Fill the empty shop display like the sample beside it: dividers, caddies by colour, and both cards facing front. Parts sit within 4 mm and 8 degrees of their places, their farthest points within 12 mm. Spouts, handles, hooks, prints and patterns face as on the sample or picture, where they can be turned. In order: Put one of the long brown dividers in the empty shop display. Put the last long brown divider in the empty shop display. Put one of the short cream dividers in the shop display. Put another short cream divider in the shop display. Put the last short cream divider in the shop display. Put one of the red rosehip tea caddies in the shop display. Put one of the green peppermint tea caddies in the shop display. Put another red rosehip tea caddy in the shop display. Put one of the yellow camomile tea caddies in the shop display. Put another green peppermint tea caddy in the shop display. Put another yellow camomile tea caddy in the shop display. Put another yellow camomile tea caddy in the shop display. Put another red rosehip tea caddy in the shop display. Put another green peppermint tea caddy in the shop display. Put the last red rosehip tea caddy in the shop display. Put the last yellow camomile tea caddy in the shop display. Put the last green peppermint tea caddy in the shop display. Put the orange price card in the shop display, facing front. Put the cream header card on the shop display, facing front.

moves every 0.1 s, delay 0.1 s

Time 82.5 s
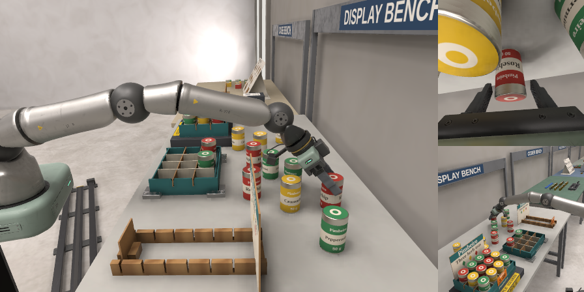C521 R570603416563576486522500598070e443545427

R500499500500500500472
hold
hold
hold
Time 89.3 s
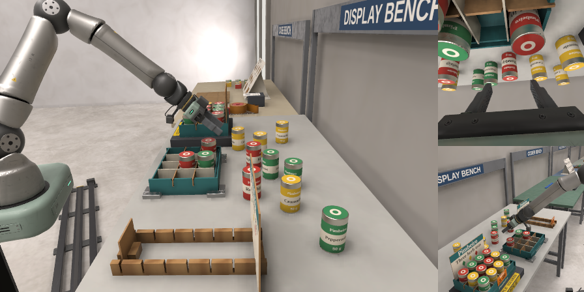C521 R499584486575566497504500600070e383491480

R538503530500492494500
R538502530500493494500
R538502530500492494500
R537502530501492494500
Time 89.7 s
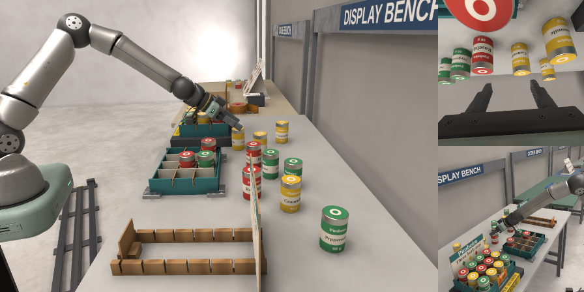C521 R516585500580560506493500600070e392502488

R538503531501492494500
R538502531501492494500
R538502530501493494500
R537502530502493494500
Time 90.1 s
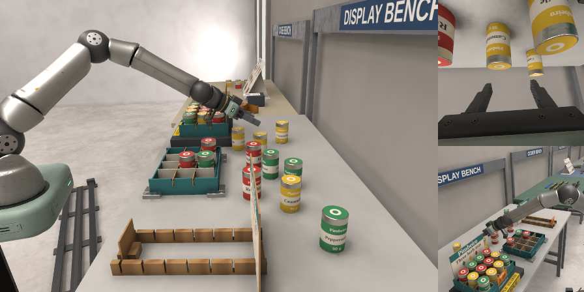C521 R532586513583553516481500598070e403514492

R537503531502492494500
R537503532502492494500
R537504531501492494500
R532502527501493495500
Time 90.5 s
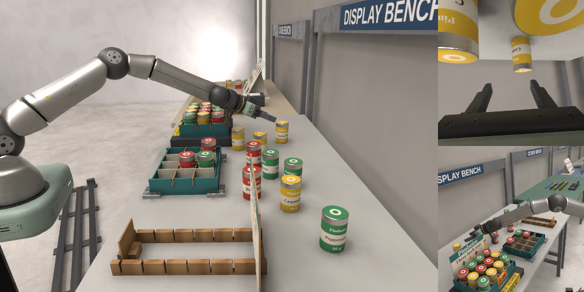C521 R548587527585545526470500596070e417528488

R527500522502494496500e535537466
R524496516502495496500e526542477
R517500513501496497500e518540486
R511499506501498498500e510529492
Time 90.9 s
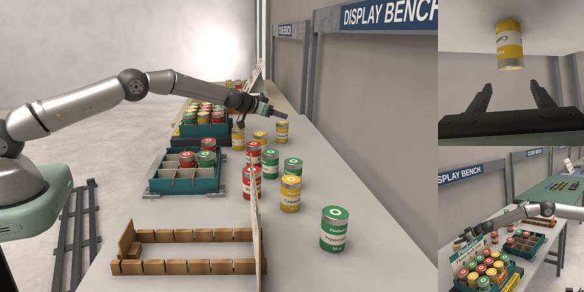C521 R559588538585539535462500593070e432544475

R505500503e504516497
hold
hold
hold
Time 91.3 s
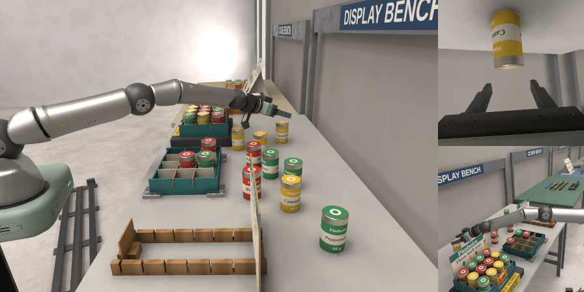C521 R562588539585538536461500592070e435552473

hold
R500507500
R500515500
R500525500
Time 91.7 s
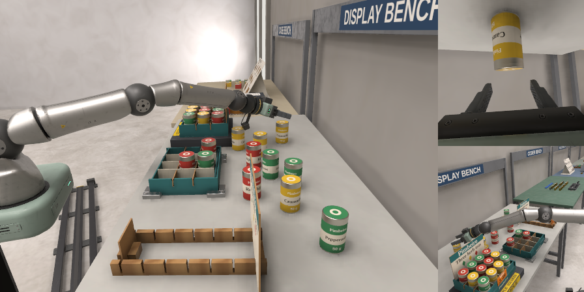C521 R562590539585538537460500592070e435553473

R499528500
R500522500
R500513500
R500505499
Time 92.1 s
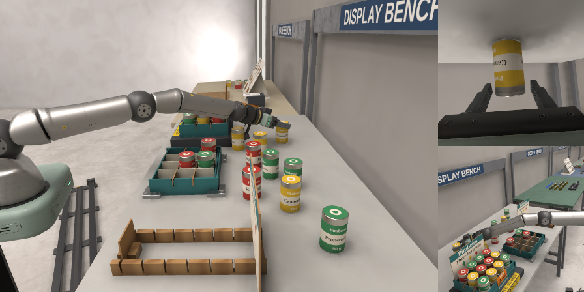C521 R562600539585538537460500592070e435558475

hold
R500500500
R500501500500500500471
hold
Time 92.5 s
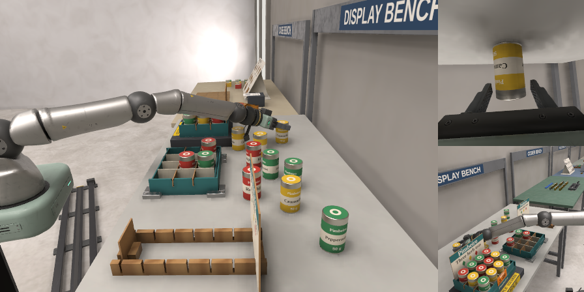C521 R562601539585538537461500592069e435559475

hold
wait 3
R500495500
R499488500
R494478498500502500500
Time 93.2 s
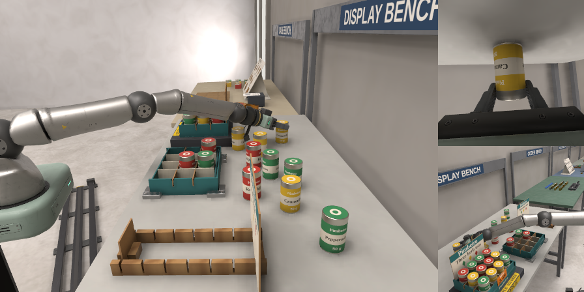C521 R562600539585538537460500592051e435559475

R489469495500504500500
R483464491500507500500
R479464486500510500500
R475461484500512500500
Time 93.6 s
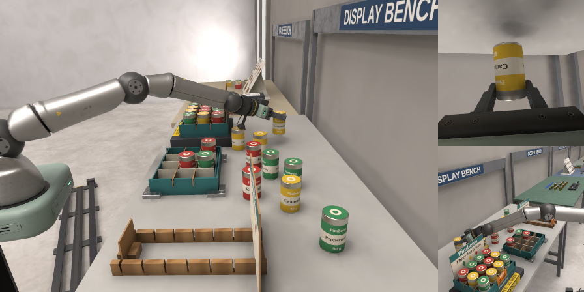C521 R558588537587537532466500594051e427542482

R471459482500513500500
R467461480500514500500e462456514
R464466480500515500500
R462475479499516500500
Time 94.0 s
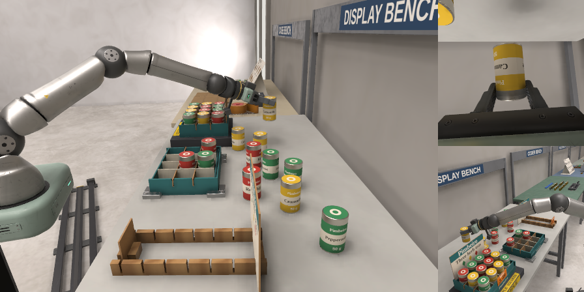C521 R546571529592537515484499599051e410523492

R459486478499517501500
R456496477499518501500
R454503475499519500500
R452508476500520500500
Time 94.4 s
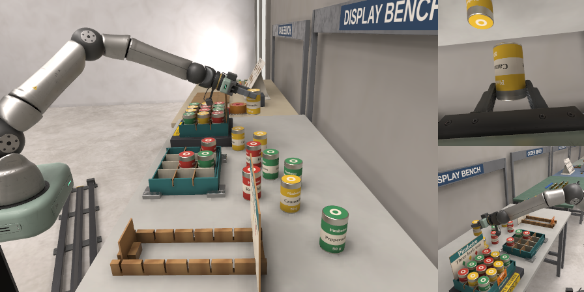C521 R528563518592537492509500600051e393510495

R452510475500520501500
R452510475499520501500
R451510475499520500500
R451510476499519500500
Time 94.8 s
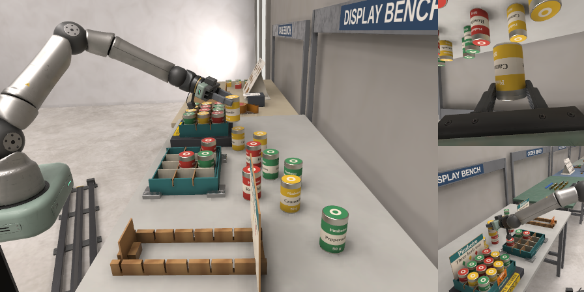C521 R508566505586537465538499593051e380505498

R450510476499519501500
R450510476499520501500e482496503
R450510476500520501500e483497503
R450510477500519501500
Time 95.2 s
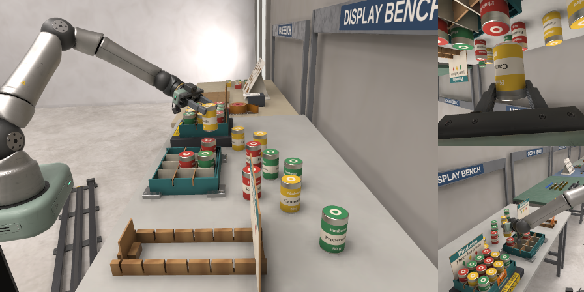C521 R487570493573537442563499578051e371502499

R450509476499519501500
R453509479499518501500
R458508482499516501500
R467506486499513501500
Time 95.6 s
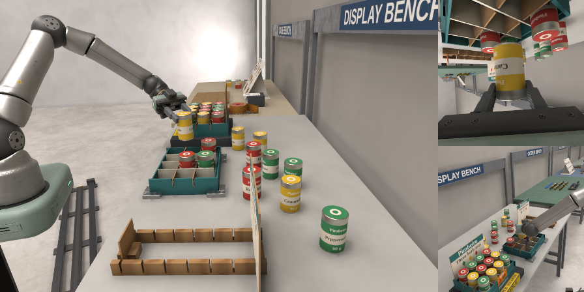C521 R466573482554537424582499558051e365500499

R478504492500509501500
R489503496
hold
hold
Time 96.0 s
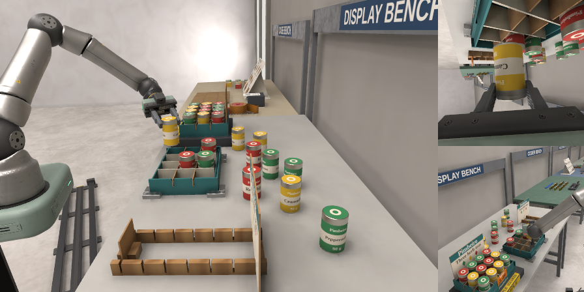C521 R456575477543538418589500546051e363499498

hold
hold
R500507500499501500500
R499514500e501511510
R500523500e502515513
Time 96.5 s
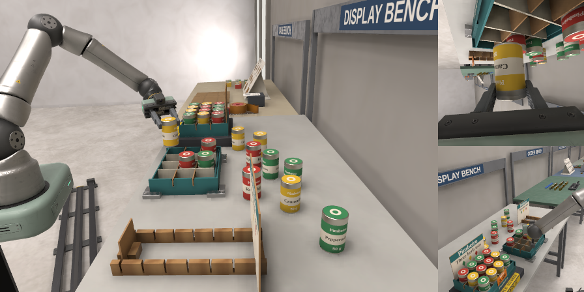C521 R456576477542537417589500545051e364500499

R499530500
R500532500
R500529500
R500527500
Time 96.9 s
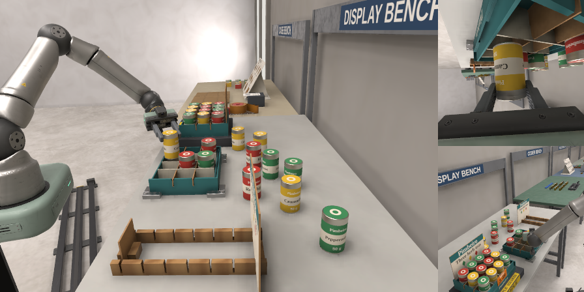C521 R456588477542537417589500545051e366507505

R500526500
R500519500
R500512500
hold
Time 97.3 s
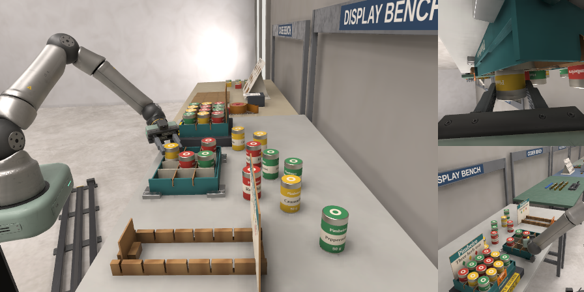C521 R456599477542537417589500545051e368514509

R500501500
hold
hold
R500500500
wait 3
R500500500500500500510
R500500500500500500509
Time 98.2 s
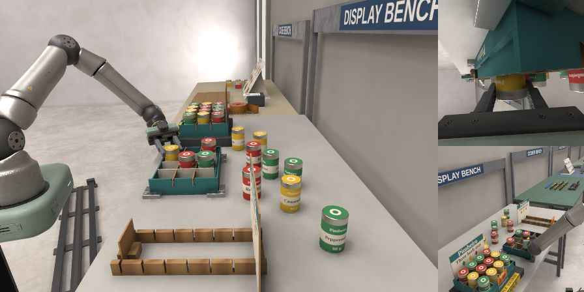C521 R456600477542537417589500545051e368515509

hold
hold
R500498500
R500495500
R500487500
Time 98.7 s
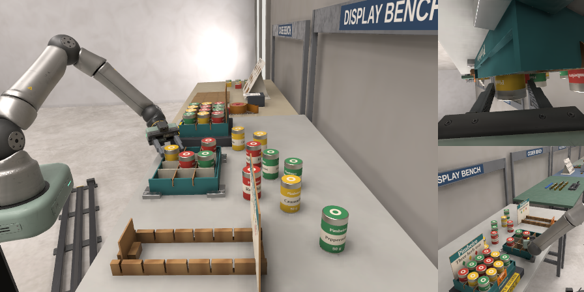C521 R456600477542537417589500545060e368515509

R500475501
R502466499
R507462496
R517466492
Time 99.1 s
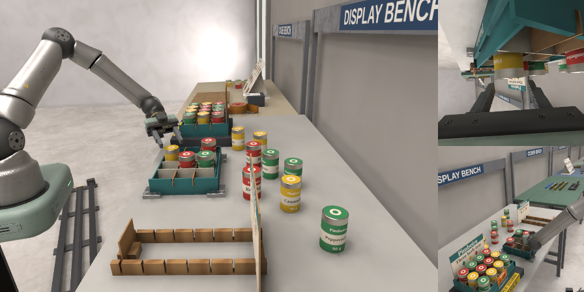C521 R456590477542537417589500545060e367508505

R528477487
R538488482500500500511
R545497477e528511499
R548502474501499500500
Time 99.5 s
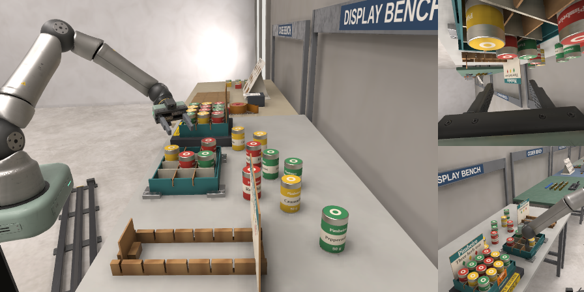C521 R468579472542538417589500545071e373504500

R548504473502497501500
R547505471504495501500
R546506470505494502500
R545506470506493504500
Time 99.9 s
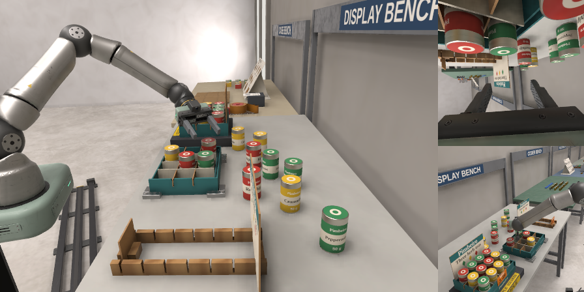C521 R489580460544541420588500548071e387508497

R544505468507492504500
R542505466508492504500
R541505464508492504500
R540506463507492504500
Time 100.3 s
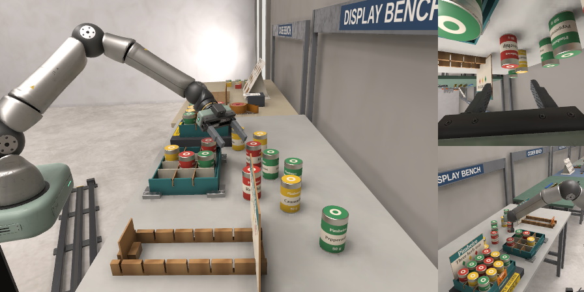C521 R509582447549551429582500557071e402508486

R537506462507492505500
R535506460507492505500
R534505458507492505500
R532505458507492505500
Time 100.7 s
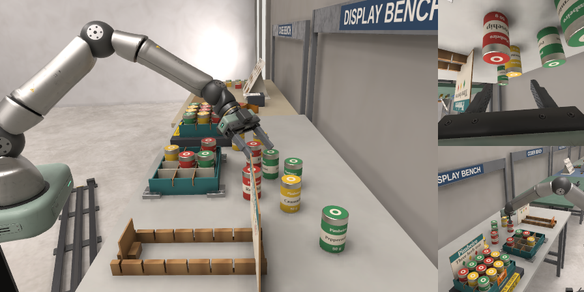C521 R526585430552561440575500566071e415508469

R530505456506493505500
R528505455506493505500
R527506455506492506500
R525505453506492506500
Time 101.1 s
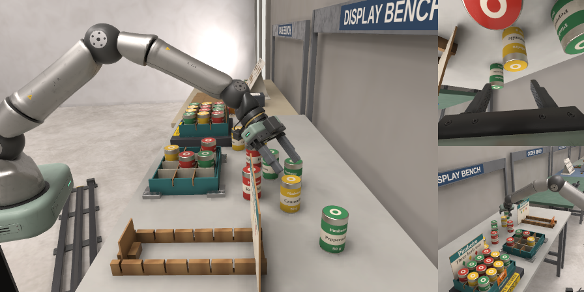C521 R540587411552570451568501573071e426511447

R523505452506493506500
R520504452505493505500
R517505454505493505500
R514504461504494504500
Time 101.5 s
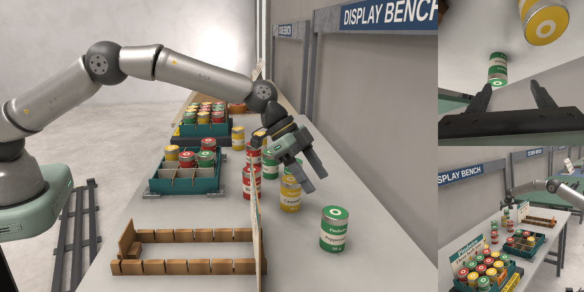C521 R551589390549579463560501580071e435523423

R510503471503496503500
R506501483
R503500493500499500500
hold
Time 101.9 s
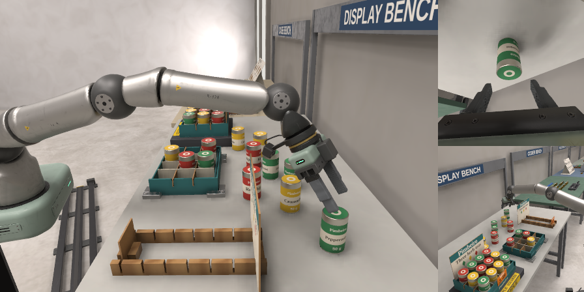C521 R556590377547583469555500584071e440539412

R500500500500500500500
hold
hold
R501507501
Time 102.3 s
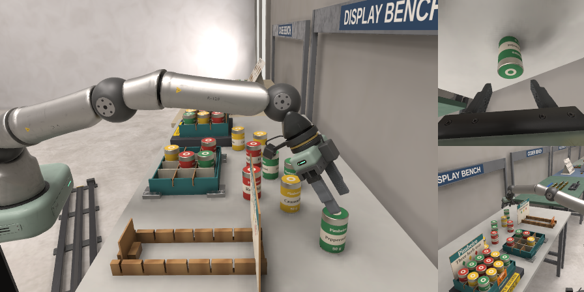C521 R556590377547583470554500584071e440539411

R501516501
R501525501
R500527500
R500522500
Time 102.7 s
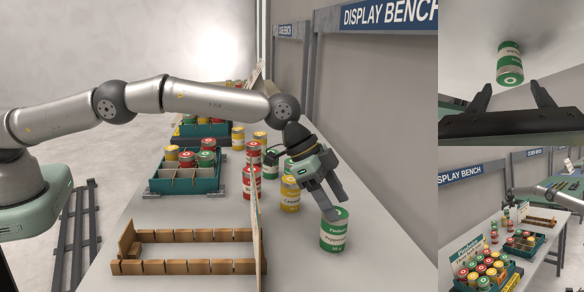C521 R556596377547583470554500584071e440541411

R500513500
R500505500
hold
R500500500500500500471
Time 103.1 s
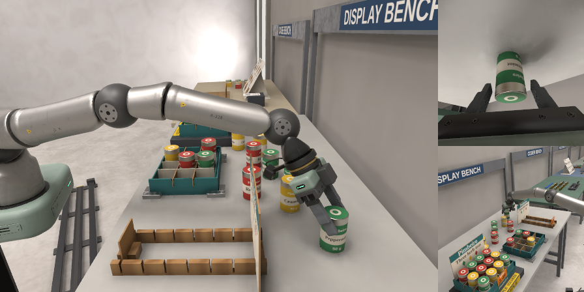C521 R557603377547583470554500584071e441543411

R500500500
hold
hold
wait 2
R500495500
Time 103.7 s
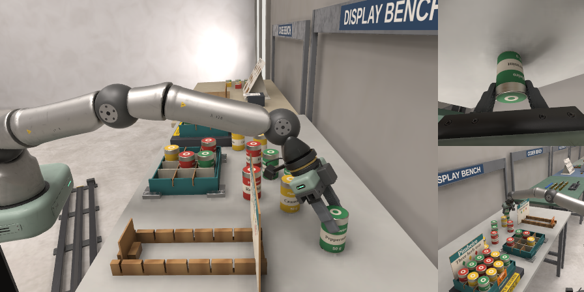C521 R557603377547583470554500584051e441543411

R499489501
R495480505500502500500
R490474511500505500500
R484468520500508500500
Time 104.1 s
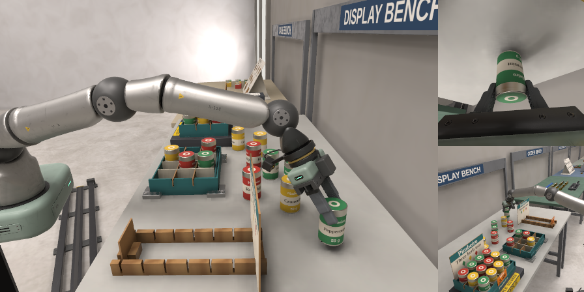C521 R555597378546583469556500583051e440539412

R478467527500511500500
R474468531500513501500e485458533
R471471534500514501500
R470474536500515500500
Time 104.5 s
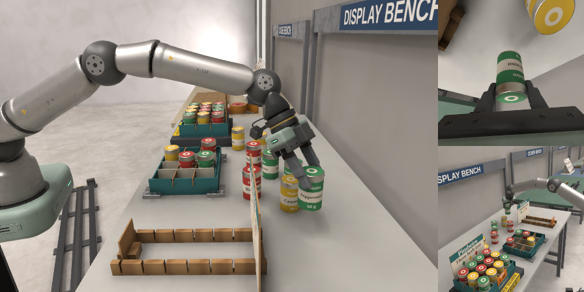C521 R545583390540583461569500572051e434520422

R469478537500515500500
R468483538500516501500
R467487540500517501500
R466491541500517501500
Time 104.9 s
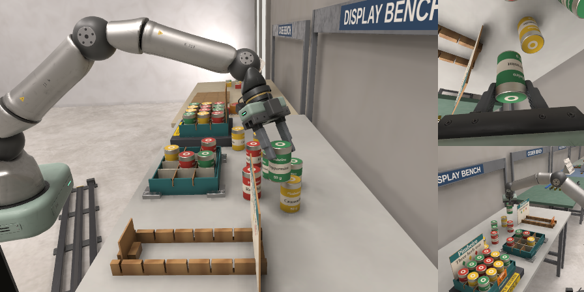C521 R530574406530583453584500554051e425507437

R465495542500517501500
R465499542500517500500
R465502543500517500500
R465503543500517501500
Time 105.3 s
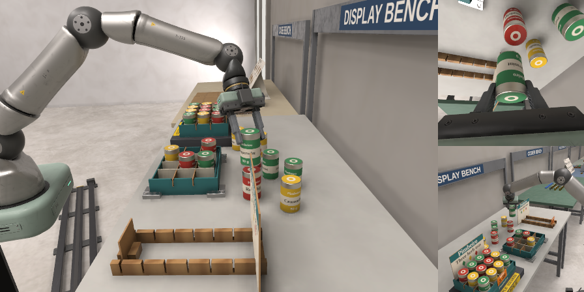C521 R514572424518583447595499530051e417500449

R465503543500518501500
R465503544500518501500
R465504544500517501500
R465504544500517500500
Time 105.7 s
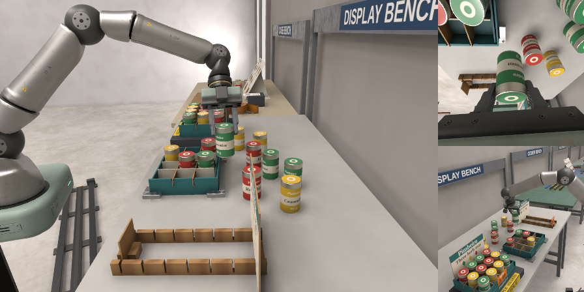C521 R498573442503583444600500504051e412498459

R465503544500517500500
R465503544500517501500
R465504544501517501500
R465504545501517501500e491503519
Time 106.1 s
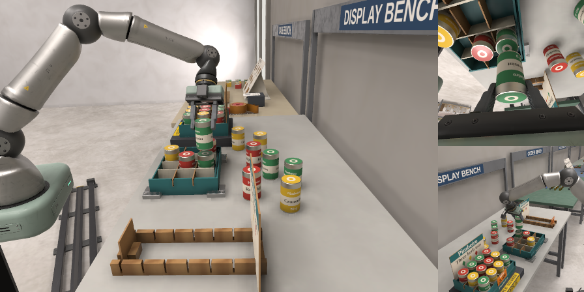C521 R482574460489583445598499479051e407498466

R465503545500517501500
R465504545500517500500
R466504543500517500500
R469503539500516501500
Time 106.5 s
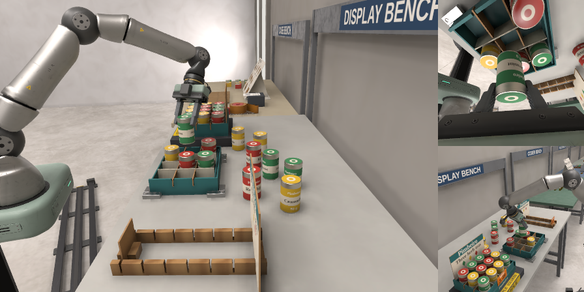C521 R465576479475583450589499454051e402498474

R475503534500513501500
R482502524501509500500
R489501514501505500500
R495501506
